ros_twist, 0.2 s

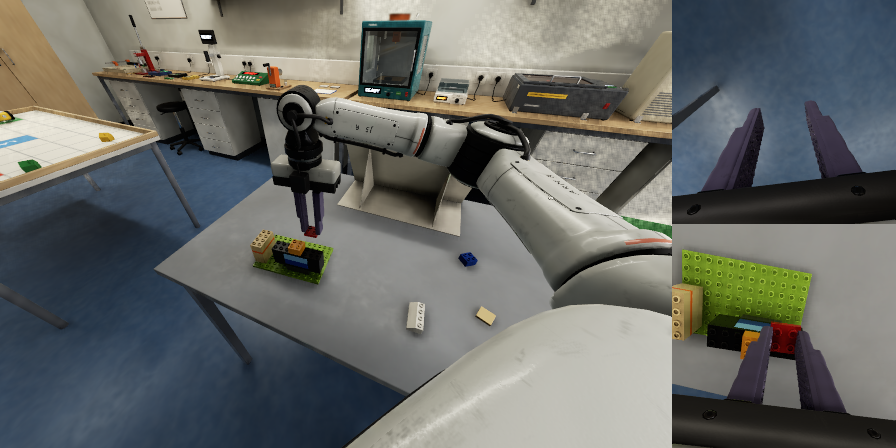R 518 -189 136, -1 0 -100, -71 -70 1, 25. L 432 473 122, 0 0 -100, -38 93 0, 45. Base. Head -30 41. Camera 143 -42 495, 65 -37 -66, -50 -87 0

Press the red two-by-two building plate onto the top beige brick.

right_twist: {linear: {x: 0.188, y: 0.176, z: 0.049}, angular: {x: 0.01, y: 0.00, z: -0.04}}
right_gripper: {position: 0.000}
left_twist: {linear: {x: 0.000, y: 0.000, z: 0.000}, angular: {x: 0.00, y: 0.00, z: 0.00}}
left_gripper: {position: 0.045}
cmd_vel: {linear: {x: 0.000, y: 0.000}, angular: {z: 0.00}}
head: {pan: 0.00, tilt: 0.00}
